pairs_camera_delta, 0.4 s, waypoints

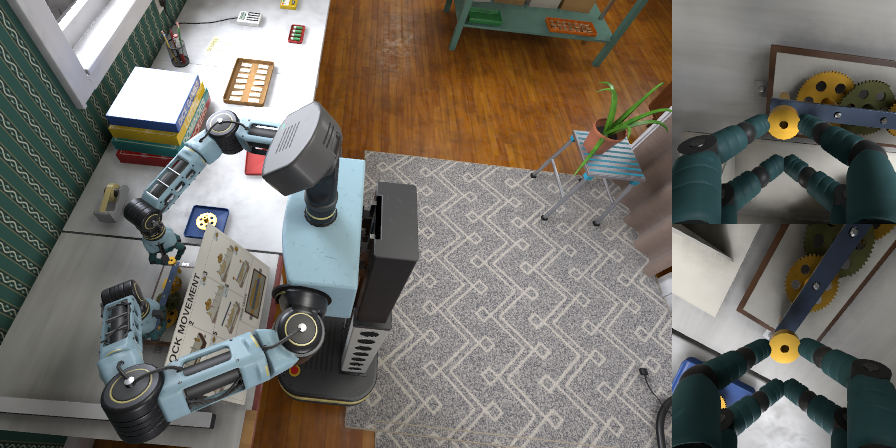R -504 93 1141, -7 53 85, -87 38 -31, 19, tips 18 -17 130, 19 18 131, -19 6 127, -19 -6 127. L -491 281 1028, -7 52 85, -3 -85 52, 18, tips 19 17 131, 19 -18 131, -19 -6 127, -19 6 127. Base. Camera 1166, 7 -53 -85

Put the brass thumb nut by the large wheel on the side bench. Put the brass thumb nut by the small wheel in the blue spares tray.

R: position x=+5 y=-36 z=+24 rotation rx=-0.2 ry=+2.7 rz=+4.6 grip=-15 thumb thumb_x=+0 thumb_y=+12 thumb_z=-4 index index_x=+0 index_y=-20 index_z=-8 middle middle_x=+0 middle_y=-7 middle_z=-3 ring ring_x=+0 ring_y=+7 ring_z=-3 | L: position x=-11 y=+31 z=-18 rotation rx=-1.6 ry=+10.2 rz=+16.7 grip=-14 thumb thumb_x=+0 thumb_y=-12 thumb_z=-4 index index_x=-1 index_y=+20 index_z=-8 middle middle_x=+0 middle_y=+7 middle_z=-3 ring ring_x=+0 ring_y=-7 ring_z=-3 | base forward=+0 left=+0 turn_left=+0.0
